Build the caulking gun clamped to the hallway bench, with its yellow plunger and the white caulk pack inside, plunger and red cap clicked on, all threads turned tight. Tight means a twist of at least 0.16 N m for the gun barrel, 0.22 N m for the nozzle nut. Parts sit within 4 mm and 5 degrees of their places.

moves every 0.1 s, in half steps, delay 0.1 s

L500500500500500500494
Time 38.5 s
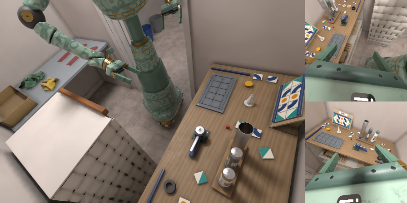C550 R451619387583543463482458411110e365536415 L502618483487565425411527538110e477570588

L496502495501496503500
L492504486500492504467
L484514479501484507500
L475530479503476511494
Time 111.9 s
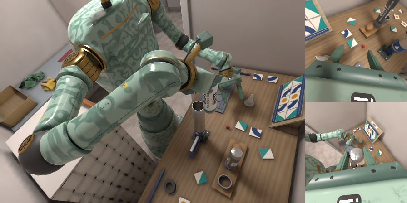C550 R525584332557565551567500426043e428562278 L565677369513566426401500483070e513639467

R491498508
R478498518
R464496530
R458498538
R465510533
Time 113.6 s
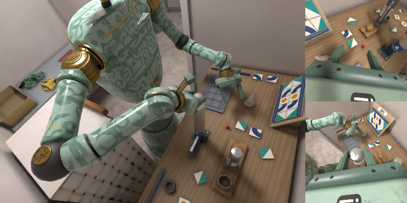C550 R517619341556564552568500427043e423575277 L565677369513566426401500483070e513639467

R497536501e503516502
R498524499
R497516501
R498506499
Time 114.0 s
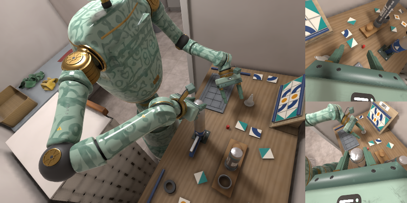C550 R517628341556564552568500427043e424578277 L565677369513566426401500483070e513639467

hold
hold
hold
R497500501500500500522
R498502499
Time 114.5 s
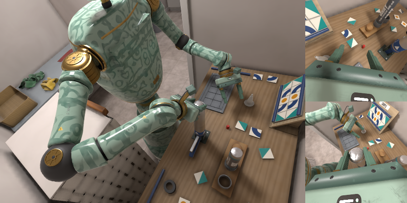C550 R517629341556564552568500427043e424579277 L565677369513566426401500483070e513639467

hold
hold
R499500502
hold
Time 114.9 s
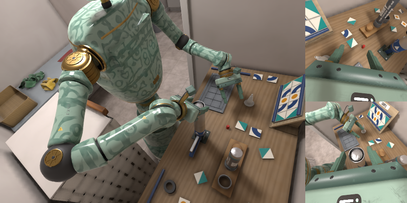C550 R517629341556564552568500426065e424579277 L565677369513566426401500483070e513639467

hold
hold
R493488496 L507504508500498500500
R490476485500502500500 L518508522498494499495
R491474460499510502500 L535516540498488499500
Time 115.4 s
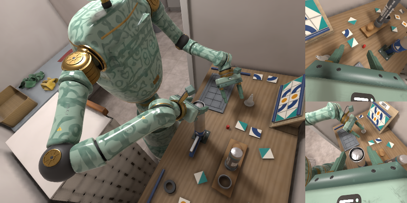C550 R516628340556564552568500426065e424578277 L566678370513566426402500482070e513639467

R496480434499520502500 L549526556498482499494
R508502413498530499500 L561536567497478501500
R517524402500536500503 L564540569496478500500
R521532395500540500500 L567546561497478498500
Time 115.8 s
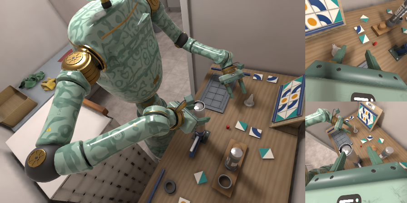C550 R516627325564565542555500416065e416576277 L576683382523564427405499469059e512639472

R518530393499540502500 L561546546498480499500
R510530393497540501500 L547536531498484499500
R506532393497540501500 L527522518498490499500
R500536394500540500500e487506502 L511510509
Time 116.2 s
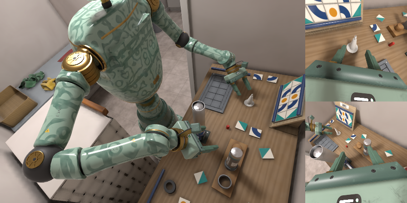C550 R520633303572566522529500404068e412578277 L588692391533563429409499458059e514638472

R494540398500540500503e487506502
R487542405497538501500e492510502 L500500500
R485542413497536501500
R487530435500526500500
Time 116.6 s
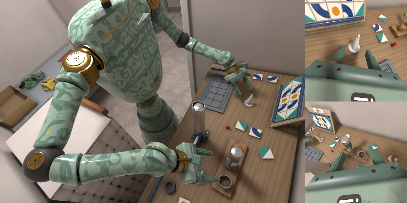C550 R518642282575566501501500400071e410580278 L589693392533562429410499457059e514638471

R492518458500516500500 L500498500
R496508479
R499502495500504500500
hold
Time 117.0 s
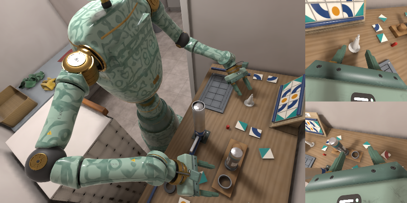C550 R517646274575566493491500400071e409582278 L589693392533562429410499457059e514638471

hold
L503506495
L508514486
L514526476
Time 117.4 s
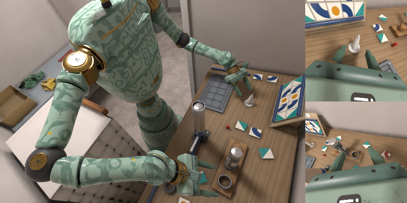C550 R517646274575566493490500400071e409582278 L589694391533562429410499457059e514638470

L518534469
L517536466
L516534468
L512526475
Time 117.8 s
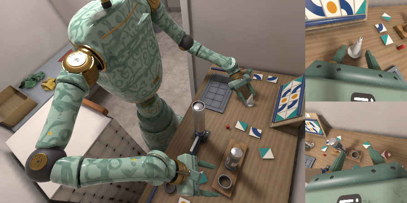C550 R517646274575566493490500400071e409582278 L593701384533562429410499457059e518637460

L508518482501500498462
L505510491
L503504495
hold
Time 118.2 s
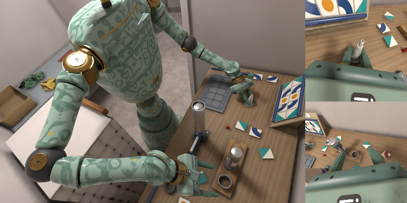C550 R517646274575566493490500400071e409582278 L594704381534562429410500457025e521634450

hold
hold
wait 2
L499490506
L495474509
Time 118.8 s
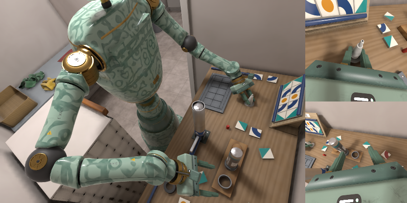C550 R517646274575566493490500400071e409582278 L594704381534562429410500457024e521633450

L485446505500504500500
L473426499500512500500
L456422484500524500500e500500553
R500500500 L444424468499532502500
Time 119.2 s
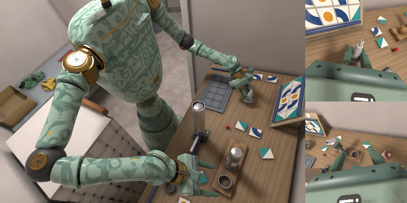C550 R517646274575566493490500400071e409582278 L591693381530563428408501462024e519636460

L435426461499538502500
L433428460499540502500
L432428461500540500500
L433426464498540499500
